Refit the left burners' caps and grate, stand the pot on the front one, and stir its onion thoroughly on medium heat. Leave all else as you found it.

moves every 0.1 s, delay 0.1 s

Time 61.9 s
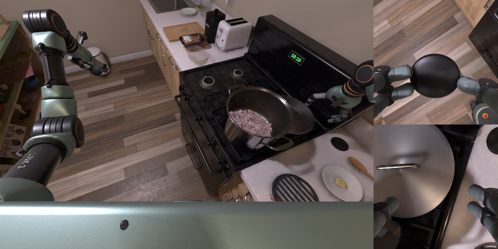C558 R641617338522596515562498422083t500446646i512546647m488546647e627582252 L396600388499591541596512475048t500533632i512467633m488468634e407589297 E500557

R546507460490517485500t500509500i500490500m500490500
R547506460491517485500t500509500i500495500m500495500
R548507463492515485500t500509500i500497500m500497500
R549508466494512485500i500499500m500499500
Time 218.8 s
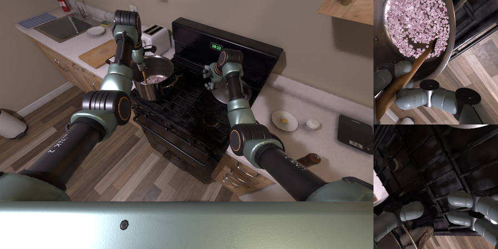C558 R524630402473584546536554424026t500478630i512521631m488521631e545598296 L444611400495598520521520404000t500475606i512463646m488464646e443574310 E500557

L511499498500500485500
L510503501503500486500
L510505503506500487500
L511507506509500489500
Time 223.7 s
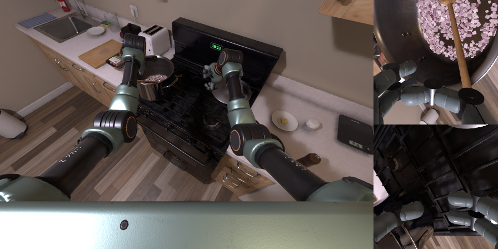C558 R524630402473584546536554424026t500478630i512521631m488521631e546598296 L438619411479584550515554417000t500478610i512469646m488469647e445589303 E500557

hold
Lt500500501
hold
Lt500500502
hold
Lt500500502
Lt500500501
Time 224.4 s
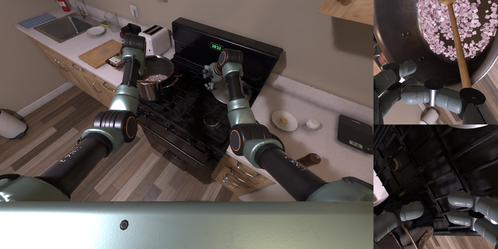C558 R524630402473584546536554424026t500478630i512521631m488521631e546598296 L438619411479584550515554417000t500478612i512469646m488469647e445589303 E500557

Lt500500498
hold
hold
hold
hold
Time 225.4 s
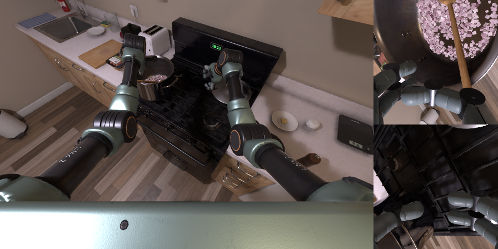C558 R524630402473584546536554424026t500478630i512521631m488521631e546598296 L438619411479584550515554417000t500478611i512469646m488469647e445589303 E500557

Lt500500502
Lt500500501
Lt500500498
hold
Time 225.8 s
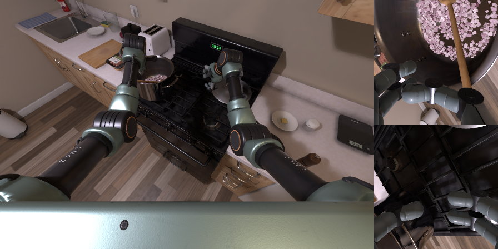C558 R524630402473584546536554424026t500478630i512521631m488521631e546598296 L438619411479584550515554417000t500478613i512469646m488469647e445589303 E500557

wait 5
Lt500500501
hold
Lt500500502
Lt500500502
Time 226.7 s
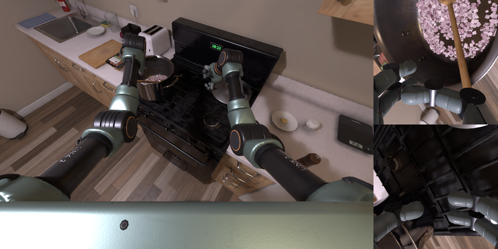C558 R524630402473584546536554424026t500478630i512521631m488521631e546598296 L438619411479584550515554417000t500478612i512469646m488469647e445589303 E500557

Lt500500501
Lt500500498
hold
hold
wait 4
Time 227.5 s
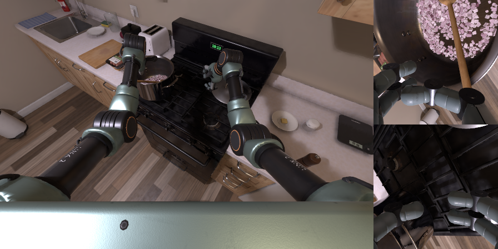C558 R524630402473584546536554424026t500478630i512521631m488521631e546598296 L438619411479584550515554417000t500478611i512469646m488469647e445589303 E500557

Lt500500501
hold
Lt500500502
Lt500500502
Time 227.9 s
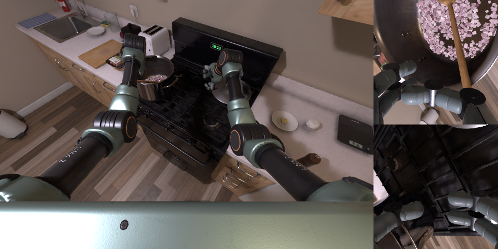C558 R524630402473584546536554424026t500478630i512521631m488521631e546598296 L438619411479584550515554417000t500478612i512469646m488469647e445589303 E500557

Lt500500501
Lt500500498
Lt500500497
hold
hold
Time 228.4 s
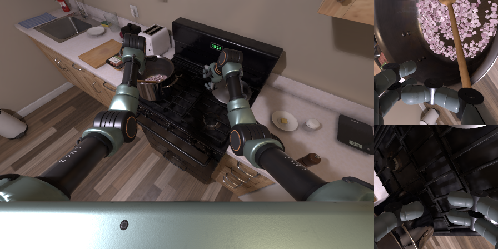C558 R524630402473584546536554424026t500478630i512521631m488521631e546598296 L438619411479584550515554417000t500478610i512469646m488469647e445589303 E500557

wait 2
Lt500500501
hold
Lt500500502
hold
Lt500500502
Lt500500501
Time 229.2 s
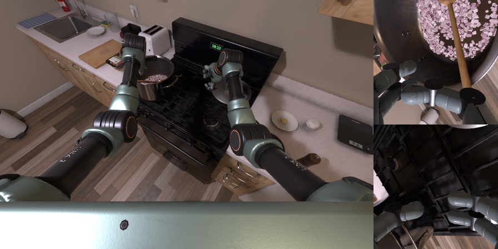C558 R524630402473584546536554424026t500478630i512521631m488521631e546598296 L438619411479584550515554417000t500478612i512469646m488469647e445589303 E500557

Lt500500498
hold
hold
hold
hold
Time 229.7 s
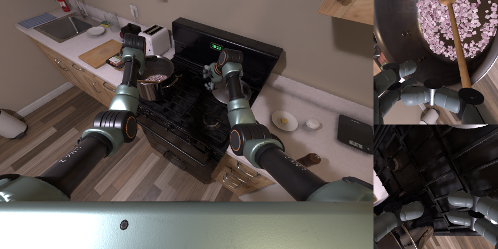C558 R524630402473584546536554424026t500478630i512521631m488521631e546598296 L438619411479584550515554417000t500478611i512469646m488469647e445589303 E500557

hold
Lt500500501
hold
Lt500500501
Lt500500502
hold
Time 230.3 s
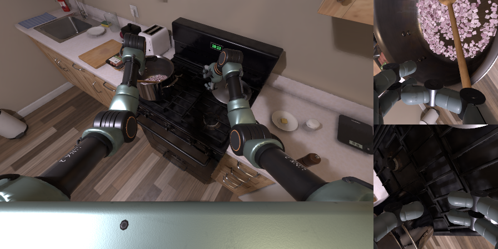C558 R524630402473584546536554424026t500478630i512521631m488521631e546598296 L438619411479584550515554417000t500478612i512469646m488469647e445589303 E500557

Lt500500501
Lt500500498
Lt500500497
hold
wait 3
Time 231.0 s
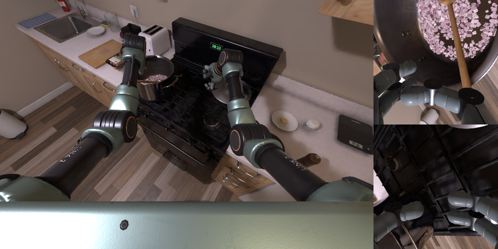C558 R524630402473584546536554424026t500478630i512521631m488521631e546598296 L438619411479584550515554417000t500478610i512469646m488469647e445589303 E500557

Lt500500501
hold
Lt500500502
hold
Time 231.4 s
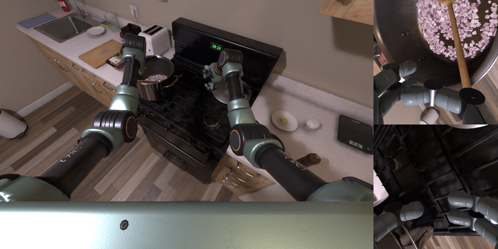C558 R524630402473584546536554424026t500478630i512521631m488521631e546598296 L438619411479584550515554417000t500478611i512469646m488469647e445589303 E500557

Lt500500502
Lt500500501
Lt500500498
hold
hold
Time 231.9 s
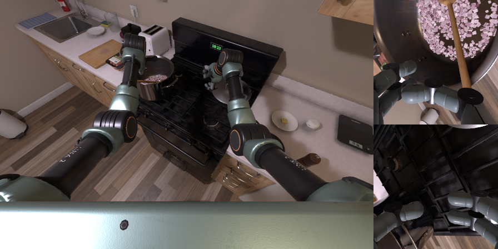C558 R524630402473584546536554424026t500478630i512521631m488521631e546598296 L438619411479584550515554417000t500478613i512469646m488469647e445589303 E500557

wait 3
Lt500500501
hold
Lt500500501
Lt500500502
hold
Lt500500501
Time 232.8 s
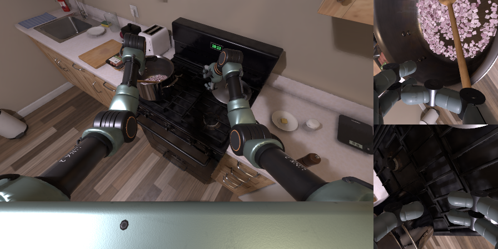C558 R524630402473584546536554424026t500478630i512521631m488521631e546598296 L438619411479584550515554417000t500478612i512469646m488469647e445589303 E500557

Lt500500498
hold
Lt500501498
hold
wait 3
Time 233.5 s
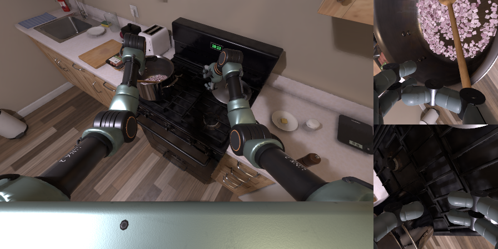C558 R524630402473584546536554424026t500478630i512521631m488521631e546598296 L438619411479584550515554417000t500478611i512469646m488469647e445589303 E500557

Lt500499501
hold
Lt500500502
Lt500500502
Lt500500501
Lt500500498
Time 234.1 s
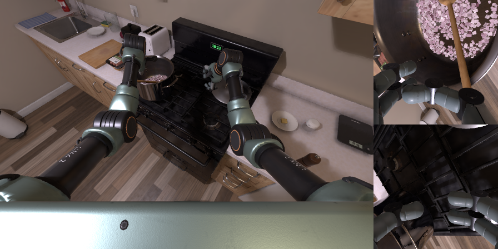C558 R524630402473584546536554424026t500478630i512521631m488521631e546598296 L438619411479584550515554417000t500478612i512469646m488469647e445589303 E500557

Lt500500497
hold
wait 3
Lt500500501
hold
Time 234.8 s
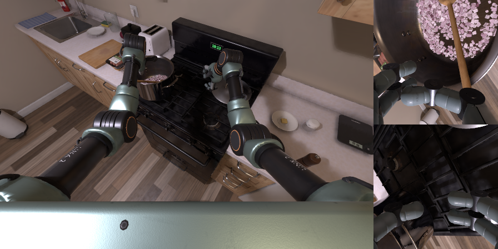C558 R524630402473584546536554424026t500478630i512521631m488521631e546598296 L438619411479584550515554417000t500478611i512469646m488469647e445589303 E500557

Lt500500502
hold
Lt500500502
Lt500500501
Lt500500498
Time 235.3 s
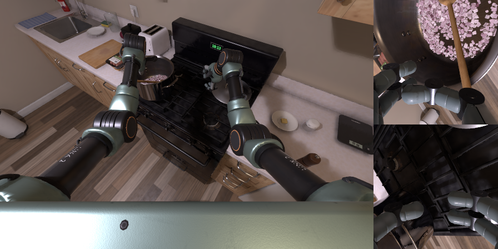C558 R524630402473584546536554424026t500478630i512521631m488521631e546598296 L438619411479584550515554417000t500478612i512469646m488469647e445589303 E500557

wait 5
Lt500500501
hold
Lt500500501
Lt500500501
Lt500500502
Lt500500501
Lt500500498
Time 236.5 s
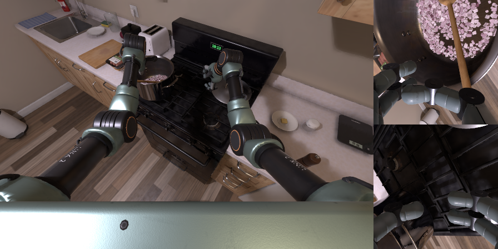C558 R524630402473584546536554424026t500478630i512521631m488521631e546598296 L438619411479584550515554417000t500478611i512469646m488469647e445589303 E500557

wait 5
Lt500500501
hold
Lt500500501
Lt500500502
hold
Lt500500501
Lt500500498
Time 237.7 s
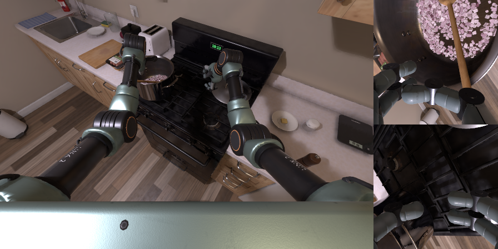C558 R524630402473584546536554424026t500478630i512521631m488521631e546598296 L438619411479584550515554417000t500478613i512469646m488469647e445589303 E500557

Lt500500497
hold
hold
hold
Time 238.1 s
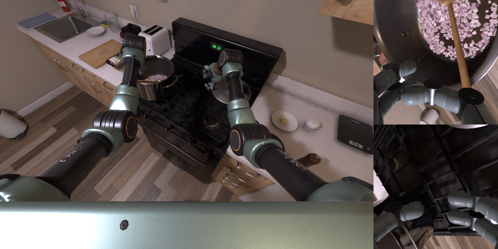C558 R524630402473584546536554424026t500478630i512521631m488521631e546598296 L438619411479584550515554417000t500478610i512469646m488469647e445589303 E500557

hold
Lt500500501
hold
Lt500500502
Lt500500502
Lt500500502
Lt500500501
Lt500500498
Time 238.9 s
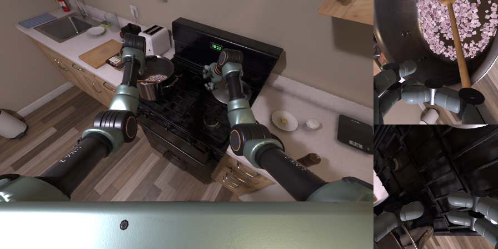C558 R524630402473584546536554424026t500478630i512521631m488521631e546598296 L438619411479584550515554417000t500478613i512469646m488469647e445589303 E500557

hold
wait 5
Lt500500501
hold
Lt500500502
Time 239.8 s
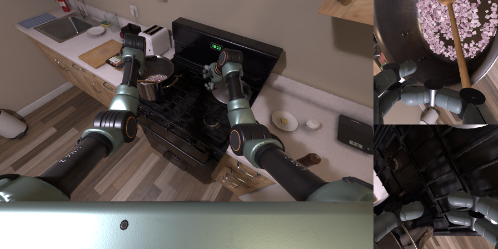C558 R524630402473584546536554424026t500478630i512521631m488521631e546598296 L438619411479584550515554417000t500478611i512469646m488469647e445589303 E500557

Lt500500502
Lt500500501
Lt500500498
hold
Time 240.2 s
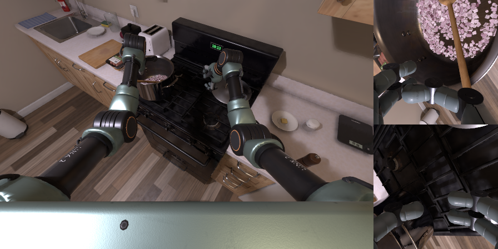C558 R524630402473584546536554424026t500478630i512521631m488521631e546598296 L438619411479584550515554417000t500478613i512469646m488469647e445589303 E500557

hold
hold
hold
hold
hold
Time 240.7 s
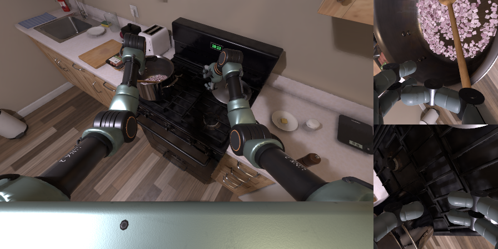C558 R524630402473584546536554424026t500478630i512521631m488521631e546598296 L438619411479584550515554417000t500478611i512469646m488469647e445589303 E500557

Lt500500501
hold
Lt500500502
Lt500500502
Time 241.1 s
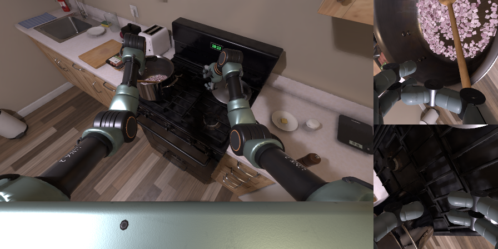C558 R524630402473584546536554424026t500478630i512521631m488521631e546598296 L438619411479584550515554417000t500478612i512469646m488469647e445589303 E500557

Lt500500501
Lt500500498
Lt500500497
hold
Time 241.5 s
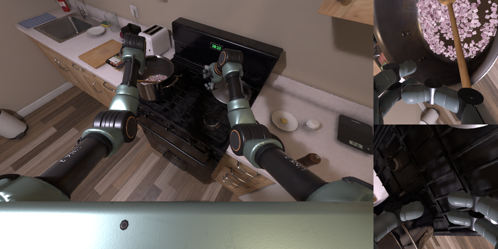C558 R524630402473584546536554424026t500478630i512521631m488521631e546598296 L438619411479584550515554417000t500478611i512469646m488469647e445589303 E500557

hold
hold
hold
Lt500500501
hold
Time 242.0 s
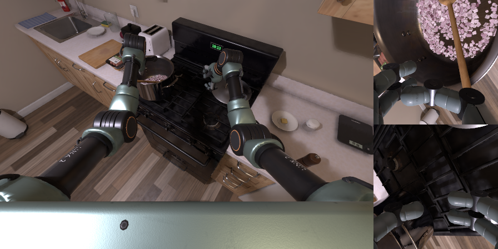C558 R524630402473584546536554424026t500478630i512521631m488521631e546598296 L438619411479584550515554417000t500478610i512469646m488469647e445589303 E500557

Lt500500502
hold
Lt500500502
Lt500500501
Lt500500498
hold
